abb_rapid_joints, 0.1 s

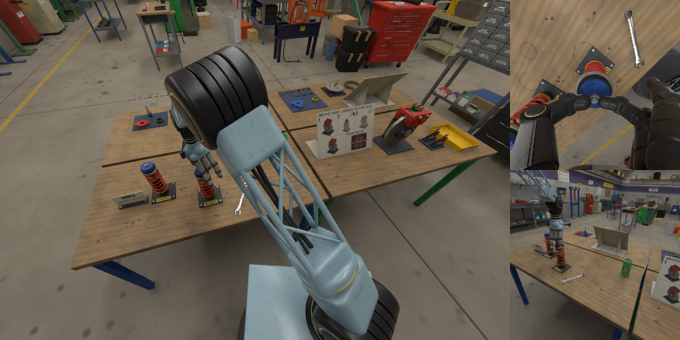R joints -53 40 -16 91 13 51 159, 597 495 249, 0 0 -100, -59 -81 0, 10, tips 0 -18 158, 30 95 176, 0 15 160, -30 102 174. Torso joints 567. Camera 17 208 935, 65 3 -76, 5 -100 0
MoveAbsJ [-53.3,40.1,-15.6,90.7,13.1,51.2,158.8], vmax, fine, tool0;
g_MoveTo 9.6;
Set_thumb [0.0,-18.1,157.5];
Set_index [30.3,94.7,176.5];
Set_middle [0.0,14.8,159.9];
Set_ring [-30.3,101.7,174.1];
Set_torso [567.1];

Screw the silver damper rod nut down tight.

MoveAbsJ [-53.0,40.2,-15.2,90.5,12.9,51.1,157.5], vmax, fine, tool0;
g_MoveTo 0.0;
Set_thumb [0.0,-17.1,156.5];
Set_index [30.3,94.6,176.5];
Set_middle [0.0,11.8,159.0];
Set_ring [-30.3,103.7,173.2];
